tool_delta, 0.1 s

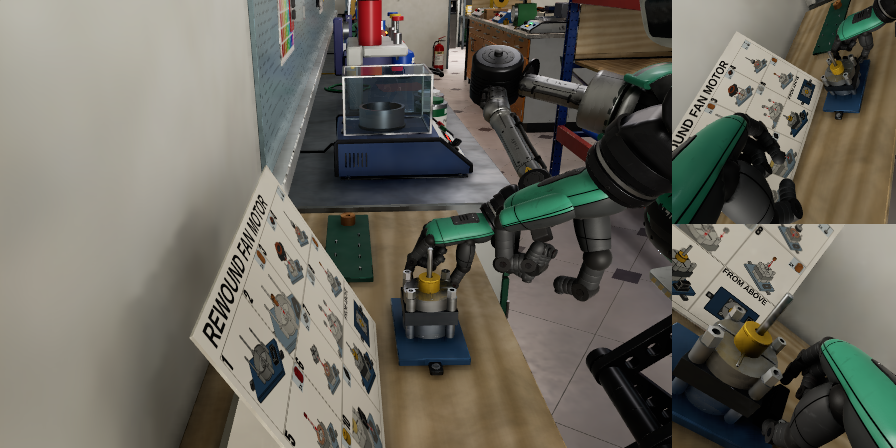R 131 455 824, -37 93 1, -93 -37 1, 26, tips 15 18 124, 15 75 125, 6 43 74, -10 40 66, -22 40 59. L 181 272 473, -1 100 1, 69 2 -72, 8, tips 18 -30 106, 18 -64 108, 6 -43 74, -10 -40 66, -21 -39 59. Base. Camera 1363, -1 39 92, 100 3 0

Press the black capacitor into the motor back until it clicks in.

R499500501500500500501t500499500m500500499r500500500l500500500 L500500500500500500501t500500500i500500500m500500500r500500500l500500499
